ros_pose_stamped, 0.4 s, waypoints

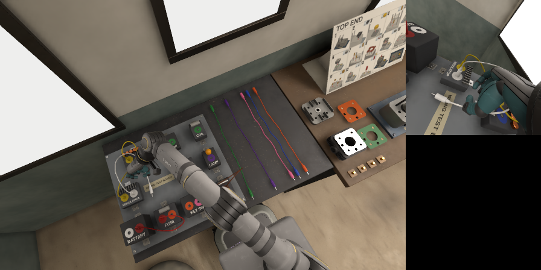R 549 325 71, -27 8 -96, 29 96 0, 9, tips 15 24 91, 14 55 92, 6 37 62. Base. Camera 282 130 901, 35 -11 -93, -45 -89 -6
pose: {position: {x: 0.5486, y: 0.3245, z: 0.0711}, orientation: {x: -0.143, y: -0.980, z: -0.020, w: 0.139}}
gripper: {position: 0.0095}
thumb: {thumb_x: 0.0146, thumb_y: 0.0239, thumb_z: 0.0906}
index: {index_x: 0.0144, index_y: 0.0551, index_z: 0.0916}
middle: {middle_x: 0.0057, middle_y: 0.0368, middle_z: 0.0618}
base: {forward: 0.0000, left: 0.0000, turn_left: 0.000}

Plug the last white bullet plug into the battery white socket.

pose: {position: {x: 0.5056, y: 0.3169, z: 0.0364}, orientation: {x: -0.102, y: -0.987, z: -0.015, w: 0.126}}
gripper: {position: 0.0093}
thumb: {thumb_x: 0.0148, thumb_y: 0.0234, thumb_z: 0.0907}
index: {index_x: 0.0141, index_y: 0.0551, index_z: 0.0915}
middle: {middle_x: 0.0057, middle_y: 0.0367, middle_z: 0.0615}
base: {forward: 0.0000, left: -0.0001, turn_left: 0.000}
